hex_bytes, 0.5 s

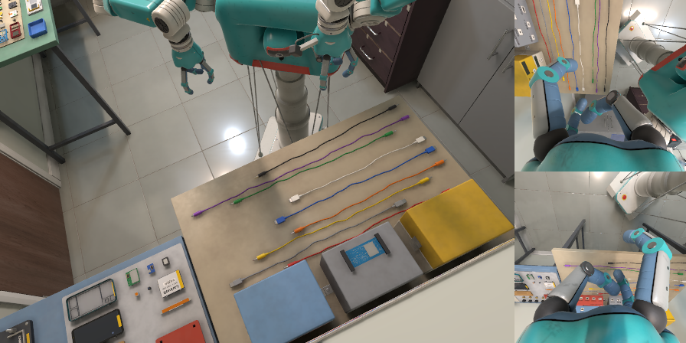R -274 730 690, 0 100 -1, 95 0 -31, 3, tips 0 23 85, 48 0 123, 0 40 124, -48 0 123. L 91 614 568, 0 100 -1, -95 0 31, 3, tips 0 -23 85, 48 0 123, 0 -40 123, -48 0 123. Base. Camera 1021, -11 89 45, 99 13 0

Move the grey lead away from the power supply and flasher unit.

7E07FE808800800800F9C80080080080080080080080080080080080081D804809800800800F8F800800800800800800800800800800800800DB77FE7FA
